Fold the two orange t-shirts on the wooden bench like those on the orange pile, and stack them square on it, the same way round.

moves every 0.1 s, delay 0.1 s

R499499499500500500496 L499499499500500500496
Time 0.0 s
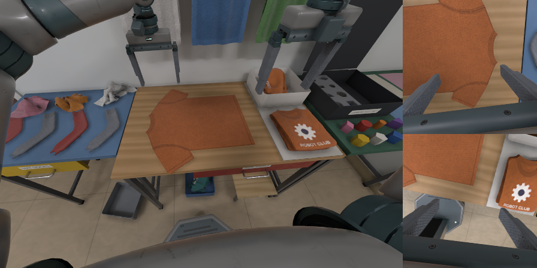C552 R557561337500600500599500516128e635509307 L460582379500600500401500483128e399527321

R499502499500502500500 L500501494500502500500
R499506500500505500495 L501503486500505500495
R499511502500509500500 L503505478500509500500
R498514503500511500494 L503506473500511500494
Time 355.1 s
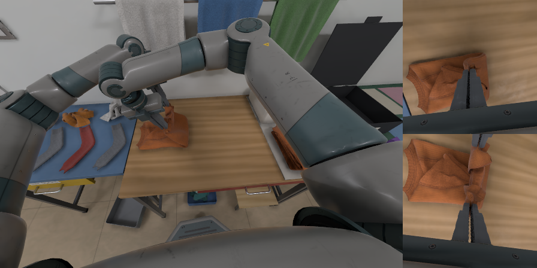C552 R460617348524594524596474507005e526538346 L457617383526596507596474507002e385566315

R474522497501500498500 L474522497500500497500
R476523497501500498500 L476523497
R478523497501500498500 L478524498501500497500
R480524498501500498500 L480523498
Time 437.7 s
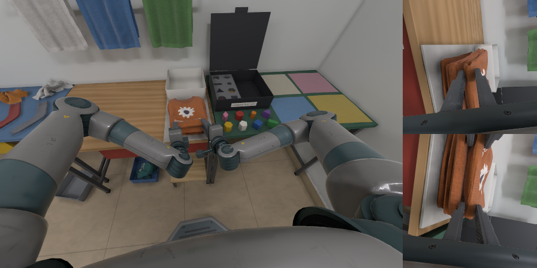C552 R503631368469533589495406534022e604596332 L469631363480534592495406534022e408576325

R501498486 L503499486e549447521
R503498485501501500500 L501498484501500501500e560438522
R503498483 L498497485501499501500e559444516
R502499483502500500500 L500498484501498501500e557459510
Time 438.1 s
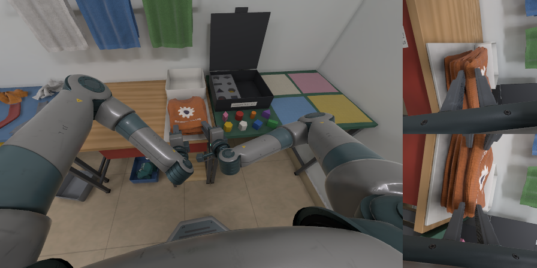C552 R504631364470533589495406533022e603598331 L470631359481532593496405532022e426559332

R501498484 L500497484e551468506
R501498486502500500500 L500498485501499500500e545476502
R501497488 L500498488e534483500
Le519489500
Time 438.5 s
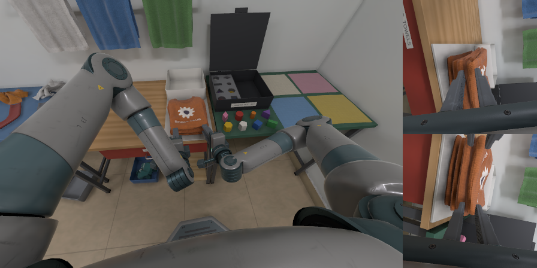C552 R504630359470531590495405531022e602601330 L471630354480531593496405531022e442549333

R499498496 L499498496500499500500
L499499498
hold
hold
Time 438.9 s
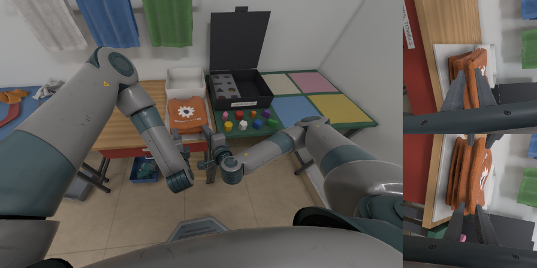C552 R504629358470531590495405531022e602601330 L471629353479531593495405531022e444548333

hold
R500495499e501492500 L499495499e499495500
R500489499e501485500 L499488499e499488500
R499479499e501477500 L499480499e499479500
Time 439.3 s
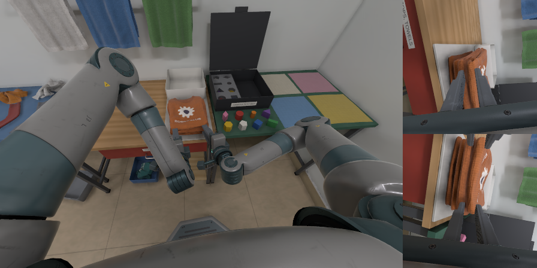C552 R505630358470531590495405531022e602601330 L471630353479531593495405531022e444548333

R499473498e501473501 L499473499e499473500
R499466498e500470502 L499466499e498467500
R499466499e501470502 L499466499e497467500
R499469499e501471501 L499469499e498470500
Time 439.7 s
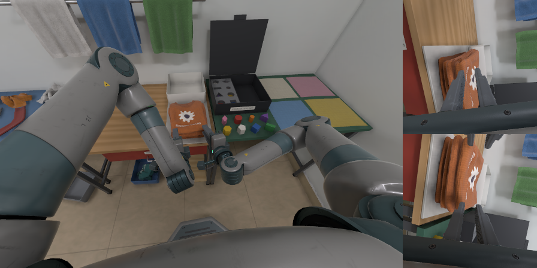C552 R505628358470531590495405531022e602601331 L471628353479531593495405531022e444548333

R499471499e501472500 L500472499e499472500
R499472499e501471500 L500472499e499473500
R499471499e501471500 L500471498e499472500
R499471499e501471500 L499471498e499472500
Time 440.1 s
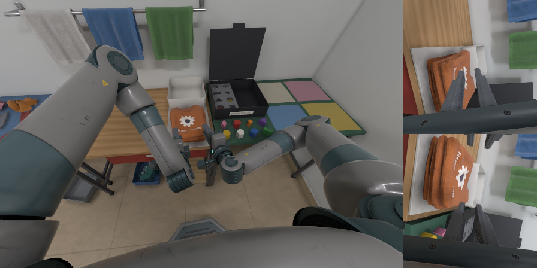C552 R505629358470531590495405531022e602600330 L471629353479531593495405531022e444547333

R499472499e501471500 L499472499e499472500
R499477499e501473499 L499477499e501476500
R499484498e501480500 L499485499
hold
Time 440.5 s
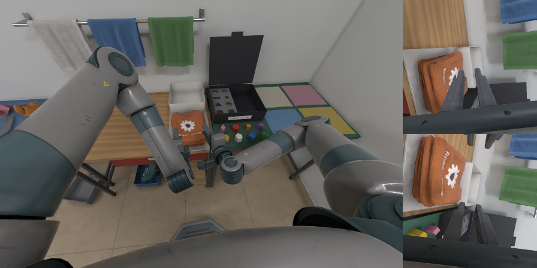C552 R504630358470531590495405531022e602601330 L471630353479531593495405531022e444548333

L499497499
hold
hold
hold
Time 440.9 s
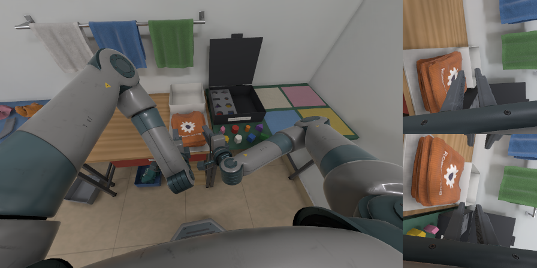C552 R504630358470531590495405531022e602601330 L471630353479531593495405531022e444548333

R500498499500500500540 L499499498500500500540
R500499499500500500540 L499499499500500500540
R500499499500500500540 L499499499500500500540
R499499499500500500540 L499499499500500500540
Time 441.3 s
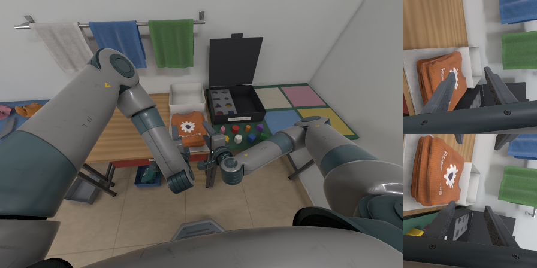C552 R505630358470531590495405531073e602601330 L471630353479531593496405531079e444548333

R499499499500500500540 L499499499500500500540
R499499499500500500526 L500499498500500500526
hold
hold
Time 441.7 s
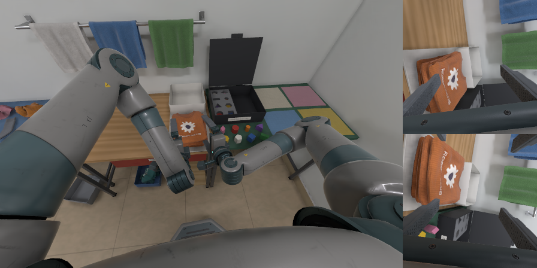C552 R505630358470531590495405531128e602601330 L471630353479531593496405531128e445548333

L499499499
hold
hold
hold
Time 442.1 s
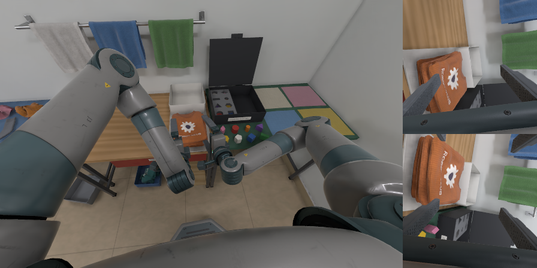C552 R505630358470531590495405531128e602601330 L471630353479531593496405531128e444548333

hold
hold
hold
